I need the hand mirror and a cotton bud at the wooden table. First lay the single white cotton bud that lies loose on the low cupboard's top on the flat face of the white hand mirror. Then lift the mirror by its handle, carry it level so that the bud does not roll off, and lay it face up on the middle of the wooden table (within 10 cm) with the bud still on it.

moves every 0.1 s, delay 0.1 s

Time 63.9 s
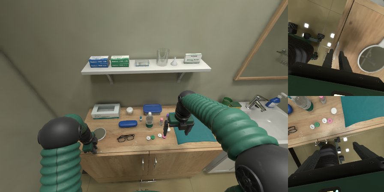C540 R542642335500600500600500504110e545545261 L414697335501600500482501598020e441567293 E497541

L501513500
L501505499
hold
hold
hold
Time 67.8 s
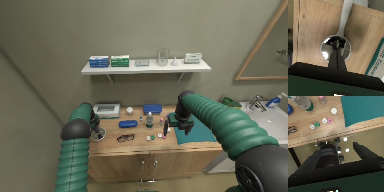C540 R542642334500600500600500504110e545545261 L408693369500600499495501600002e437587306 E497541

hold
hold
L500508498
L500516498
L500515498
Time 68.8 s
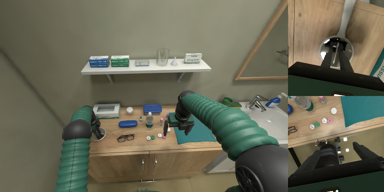C540 R542642334500600500600500504110e545545261 L408699369500600500495500600025e437590308 E497541

hold
L499491499
L496484499500500500511
L485486498
L473493497500500500512
L466499497
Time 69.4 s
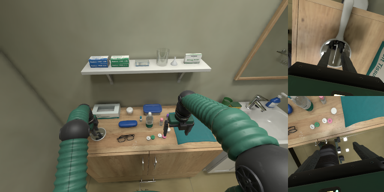C540 R542642334500600500600500504110e545545261 L403695369500600500495500600042e435589307 E497541

L466502496
L470502497
L476502497
L487500498
hold
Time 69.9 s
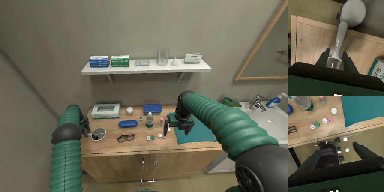C540 R542642334500600500600500504110e545545261 L388696367500600500495500600042e426594307 E497541

hold
hold
hold
L501505500500501500500
L501512501
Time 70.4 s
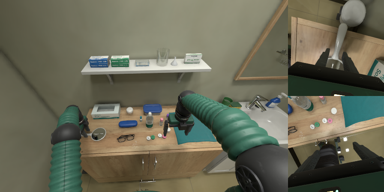C540 R542642334500600500600500504110e545545261 L388696368500600500495500600042e425595307 E497541

L501513500500501500500
L500508499
L500503499
hold
L501498499
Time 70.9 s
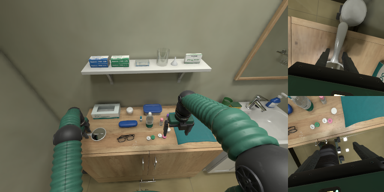C540 R542642334500600500600500504110e545545261 L388702368500600500496500600042e424599308 E497541

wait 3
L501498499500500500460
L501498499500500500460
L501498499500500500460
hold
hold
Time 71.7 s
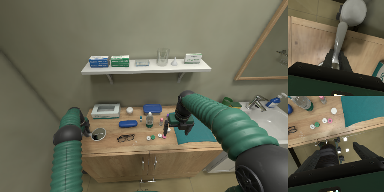C540 R542642334500600500600500504110e545545261 L388701368500600500496500600020e424599308 E497541

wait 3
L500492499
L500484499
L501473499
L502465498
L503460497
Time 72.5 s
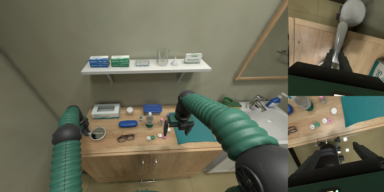C540 R542642334500600500600500504110e545545261 L388696368500600500496500600021e425595306 E497541

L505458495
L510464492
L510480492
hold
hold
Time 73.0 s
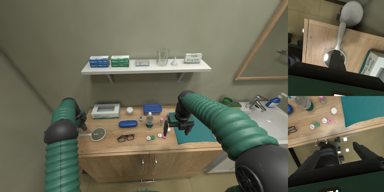C540 R542642334500600500600500504110e545545261 L391679366500600500496500600000e428583302 E497541

hold
L498507500500500500540
L497516501501500500540
L496522502501500500540
L496523502
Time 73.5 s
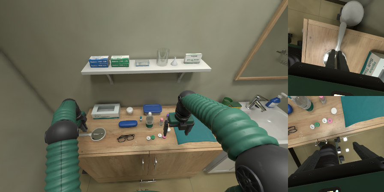C540 R542642334500600500600500504110e545545261 L390682366500600500496500600017e427586303 E497541

L495523502
L496523502
L497523502
L497522501
L499517499
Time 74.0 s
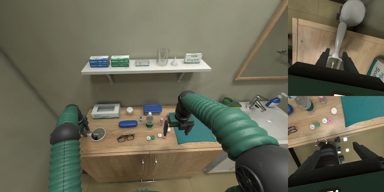C540 R542642334500600500600500504110e545545261 L388696368501600500496500600042e425595306 E497541

L500511499
L501504499
L501500499
hold
hold
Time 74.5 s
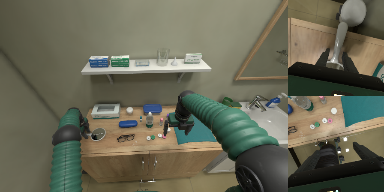C540 R542642334500600500600500504110e545545261 L387702368501600500496500600042e424599307 E497541

L501498499500500500488
hold
hold
hold
L501499499500500501470
hold
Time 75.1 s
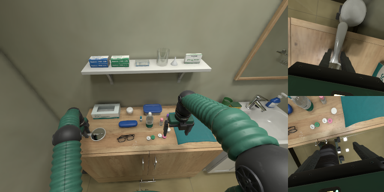C540 R542642334500600500600500504110e545545261 L387702368501600500496500600030e424599307 E497541

L502498499500500500500
hold
hold
hold
L500491499
L500483499
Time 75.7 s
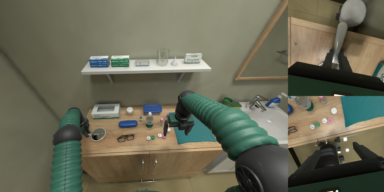C540 R542642334500600500600500504110e545545261 L387702368500600500496500600020e424598307 E497541

L501473498
L502466498
L503459497
L505456495
L513459489
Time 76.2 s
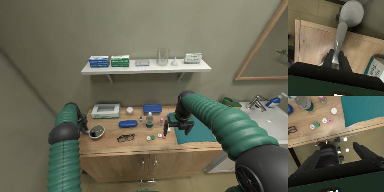C540 R542642334500600500600500504110e545545261 L388688368500600501496499600020e426590305 E497541

L522466483
L530478476
L535488472
L537495471
L537497471
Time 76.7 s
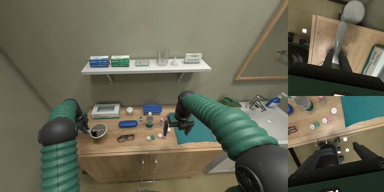C540 R542642334500600500600500504110e545545261 L399675358500600501496499600020e435572296 E497541

L537498471
L536498471
L536498471
L536498471
L536498471
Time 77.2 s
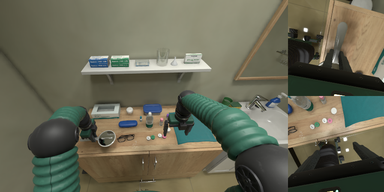C540 R542642334500600500600500504110e545545261 L418674343500600501496499600020e445559285 E497541

L535498471
L532498474
L528498477
L522498482
L515498488
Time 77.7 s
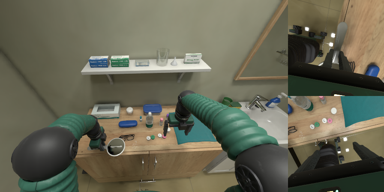C540 R542642335500600500600500504110e545545261 L435674329499600501496499600020e451552274 E497541

L508498494
hold
hold
hold
E498500
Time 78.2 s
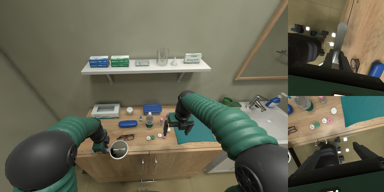C540 R542642335500600500600500504110e545545261 L439674326500600500496500600020e452551272 E497541

L500498498 E486501
E462502
E431503
E400504
E374505
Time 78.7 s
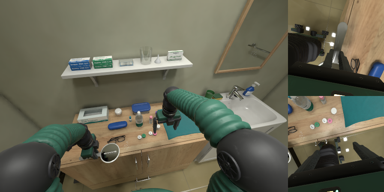C541 R522642341500600500598500522110e539545270 L422674314500600500478500597020e446551263 E487542

E355505
E345506
E345506
E353506
E371505
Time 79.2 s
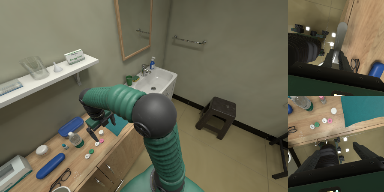C542 R437641327500600500553500585110e499544289 L386674237500600500415500552020e439550218 E441544

E397504
E429503
hold
hold
hold
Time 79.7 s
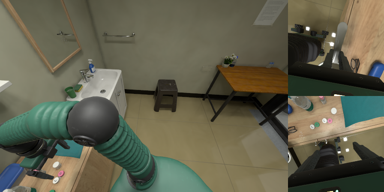C543 R401641291500600500509500600110e473544284 L395673187500600500400500509020e451550194 E415545

hold
hold
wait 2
B499499498
B492493491
B483485481
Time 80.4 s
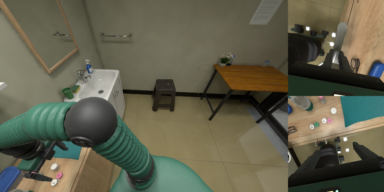C543 R400641290500600500508500600110e473544284 L396673186500600500400500508020e452550193 E414545

B473477470
B465470461
B458465454
B454462449
B452461447
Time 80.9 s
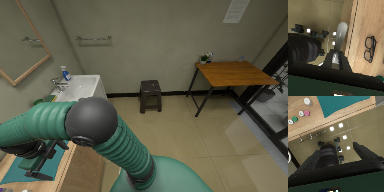C543 R401641291500600500508500600110e470544282 L396673187500600500400500508020e451550191 E414545

B453463448
B457466452
B463470459
B471476468
B481484478
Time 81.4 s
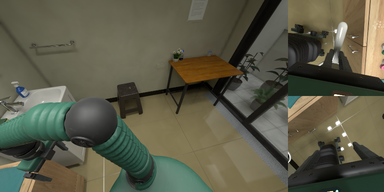C544 R400641289500600499508501600110e469544280 L395673185500600499400500508020e449550189 E414545

B491492489
B496493493
B493486487
B486475476
B480464466
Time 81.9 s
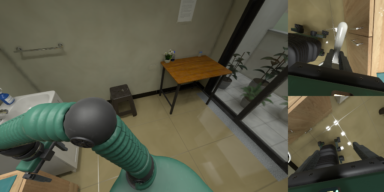C543 R401641291501600501508499600110e473544285 L397674187501600501400501508020e453550195 E414545

B475455457
B471450451
B468448448
B468448448
B470451451
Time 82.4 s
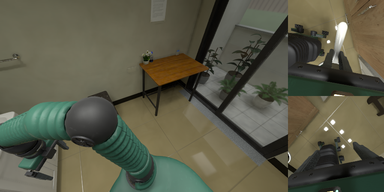C543 R401641290500600499509501600110e471544280 L396673186500600499400500508020e451550189 E414545

B473457456
B478464463
B484473473
B491484484
B497492492
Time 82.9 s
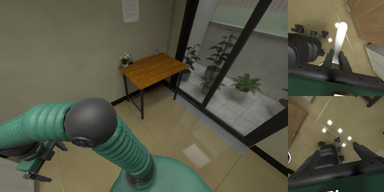C544 R399641288500600499508501600110e471544279 L395673184500600499400500508020e450550189 E414545

B499490490
B497478481
B494464470
B492453461
B490445454
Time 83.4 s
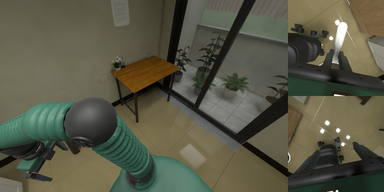C543 R400641292500600501508499600110e473544286 L396674189500600501400500508020e452550195 E414545

B489441449
B488440447
B488443448
B489448452
B491455459
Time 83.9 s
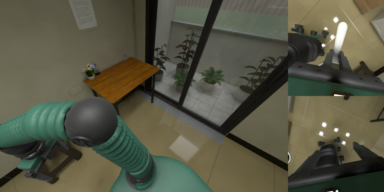C544 R400641289500600499508501600110e472544279 L396673185500600499400500508020e452550188 E414545

B494464468
B496476479
B498489490
L500500494502500500500 B501492493
B504484486
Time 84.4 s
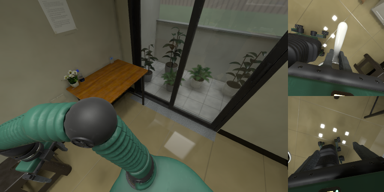C544 R400641288500600499508501600110e472544280 L396673184500600499400500508020e451550189 E414545

B506470475
B507457465
B509447457
B510442451
B510440448
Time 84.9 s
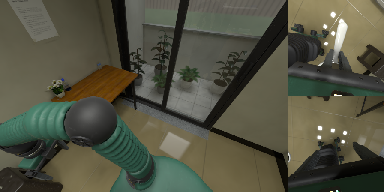C543 R400641292500600500508500600110e473544283 L396674189500600501400500508020e453550192 E414545

B509441448
B509444451
B508451456
B507459464
B505470474
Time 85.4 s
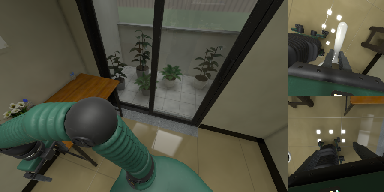C544 R400641289500600499508501600110e473544279 L396673185500600500400500508020e452550188 E414545

B503483485
B502492494
B505490495
B511479491
B516466485
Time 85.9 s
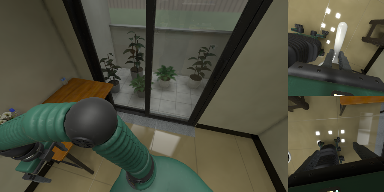C543 R400640290500600501508499600110e472544284 L395673186500600501400500508020e451550193 E414545

B520456480
B524449477
B526445475
B526445474
B525448474
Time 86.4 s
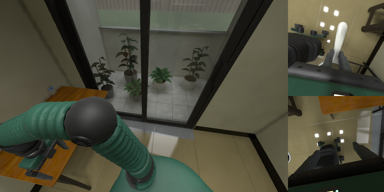C543 R400641291500600500509500600110e474544281 L396673187500600500400500508020e454550190 E414545

B524452477
B520459480
B515468485
B510480490
B505491496
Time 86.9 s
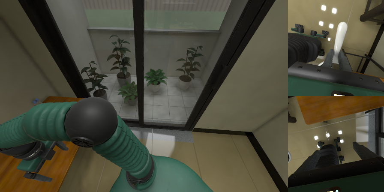C544 R400641289500600499508501600110e474544279 L396673185500600500400500508020e453550189 E414545

B504493499
B509484500
B517473501
B523462501
B527454500
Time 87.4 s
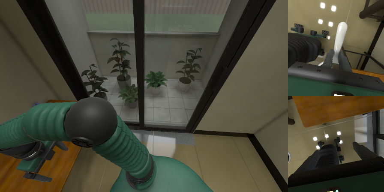C543 R399640291500600501508499600110e473544286 L395674188500600502400499508020e451550195 E414545

B531449500
B533448500
B532449500
B530453500
B527459500
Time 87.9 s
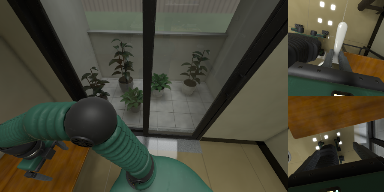C544 R400641290500600500508500600110e474544280 L396673186500600500400500508020e453550189 E414545

B522466500
B515475500
B508487500
hold
hold
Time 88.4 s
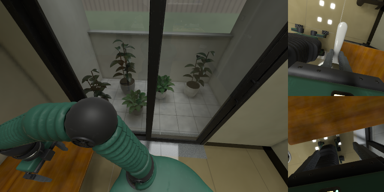C544 R400641288500600499508501600110e474544280 L396673184500600500400500508020e452550189 E414545

hold
hold
hold
hold
hold
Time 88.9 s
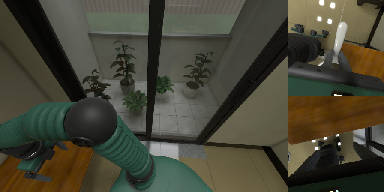C543 R400641290500600500508500600110e473544284 L396673186500600500400500508020e452550193 E414545

hold
hold
hold
E501500
E514501
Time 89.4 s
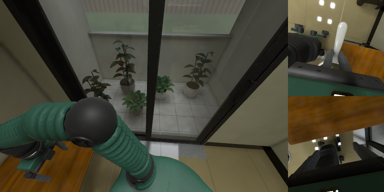C543 R400641290500600500508500600110e473544284 L396673186500600500400500508020e451550193 E414545

E537504
E568508
E599511
E626514
E645516
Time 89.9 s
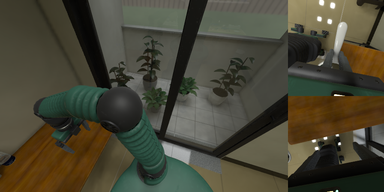C545 R422640317500600500538500592110e490543289 L386673220500600500408500538020e442549209 E432547

E656518
E657518
E650517
E634515
E611512
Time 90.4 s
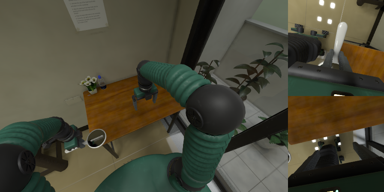C551 R509639346500600500594500534110e533542278 L412671307500600500466500594020e442548259 E479552

E581509
E548505
hold
hold
hold
